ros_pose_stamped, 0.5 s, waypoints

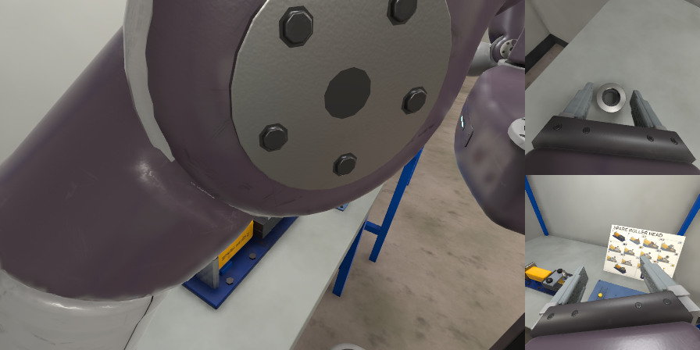R 325 -223 318, 94 26 -22, 31 -92 25, 94. L 465 557 38, 65 24 -72, 35 -94 0, 67. Base. Camera 175 482 448, 45 -71 -54, -83 -56 6
right_pose: {position: {x: 0.3249, y: -0.2226, z: 0.3176}, orientation: {x: -0.752, y: -0.204, z: -0.626, w: 0.001}}
right_gripper: {position: 0.0940}
left_pose: {position: {x: 0.4655, y: 0.5575, z: 0.0382}, orientation: {x: -0.912, y: -0.164, z: -0.369, w: 0.068}}
left_gripper: {position: 0.0668}
base: {forward: 0.0000, left: 0.0000, turn_left: 0.000}

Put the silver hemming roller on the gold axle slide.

right_pose: {position: {x: 0.3251, y: -0.2220, z: 0.3177}, orientation: {x: -0.752, y: -0.204, z: -0.627, w: 0.001}}
left_pose: {position: {x: 0.4654, y: 0.5572, z: 0.0173}, orientation: {x: -0.912, y: -0.162, z: -0.370, w: 0.067}}
base: {forward: 0.0000, left: 0.0007, turn_left: 0.000}
